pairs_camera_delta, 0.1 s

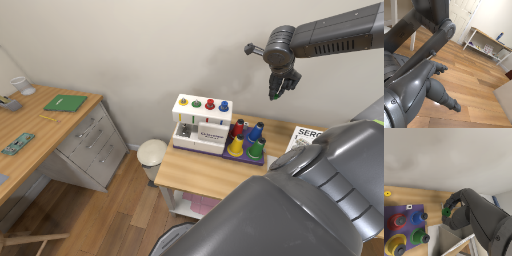R 314 -125 577, 8 73 68, 77 -48 42, 19, tips 15 30 123, 23 64 125, 6 64 125, -10 43 56, -22 42 51. L -227 831 444, 11 97 -21, -99 10 -6, 96, tips 15 12 123, 21 -106 124, 4 -106 125, -13 -107 122, -28 -104 102. Base. Head -37 49. Camera 1419, 1 -65 -76

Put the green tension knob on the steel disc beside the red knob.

R: position x=+0 y=+0 z=+0 rotation rx=+0.0 ry=+0.0 rz=+0.1 grip=-15 thumb thumb_x=+1 thumb_y=+16 thumb_z=-5 index index_x=+0 index_y=-8 index_z=-2 middle middle_x=+0 middle_y=-9 middle_z=-3 ring ring_x=+0 ring_y=+0 ring_z=+0 little little_x=+1 little_y=+0 little_z=+0 | L: position x=+0 y=+0 z=+0
